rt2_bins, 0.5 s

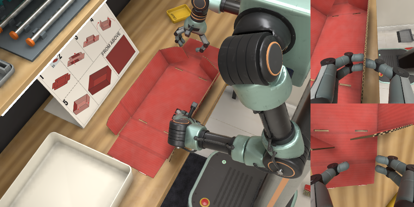R 406 -231 60, 12 19 -97, 99 0 13, 53, tips 0 -36 133, 12 34 134, -12 34 133. L 260 73 55, 16 -67 -73, -98 -1 -21, 0, tips 0 11 128, 12 -3 129, -12 -4 130. Base. Camera -25 732 1202, 31 -48 -82, -88 -47 -5

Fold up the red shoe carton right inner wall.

0 85 91 135 80 81 131 147 128 128 128 128 128 128 128 128 128 128 128 128 128 128 128 255 128 128 128 128 128 128 128 128 128 128 128 128
